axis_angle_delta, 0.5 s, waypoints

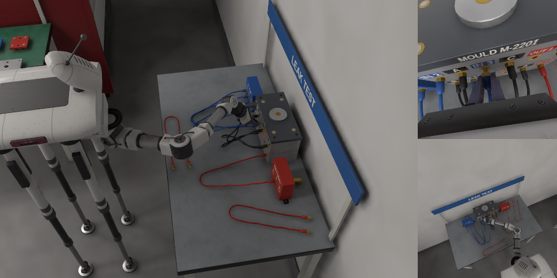R 952 66 123, 64 -2 -77, -2 -100 1, 15. Base. Camera 513 -1250 1621, 9 64 -76, 99 -16 -2

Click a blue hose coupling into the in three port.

position: 2.2 0.0 0.1; rotation: 0.05 -0.98 0.21 0.3; gripper: 0.0
base: 0.0 0.0 0.0
